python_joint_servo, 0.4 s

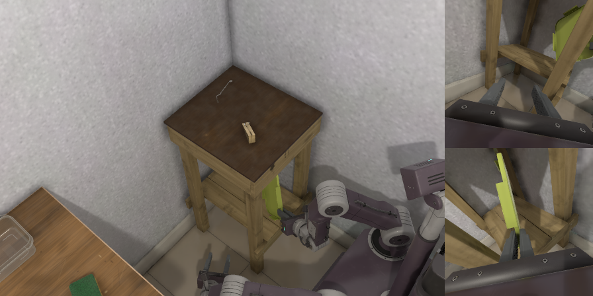R joints -42 44 137 -117 59 13, 455 -100 401, 80 -31 -52, -45 -87 -17, 7. L joints 28 84 75 87 72 22, 553 169 304, 51 -81 -31, -85 -53 0, 60. Torso joints 142. Camera -143 733 2053, 47 -43 -77, -74 -66 -8
right.servo_j([-0.733, 0.776, 2.390, -2.050, 1.036, 0.229])
right.gripper.move(0.007)
left.servo_j([0.489, 1.459, 1.317, 1.523, 1.256, 0.383])
left.gripper.move(0.060)
torso.move(0.142)

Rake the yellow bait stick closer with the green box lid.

right.servo_j([-0.766, 0.669, 2.389, -1.936, 0.903, 0.396])
right.gripper.move(0.005)
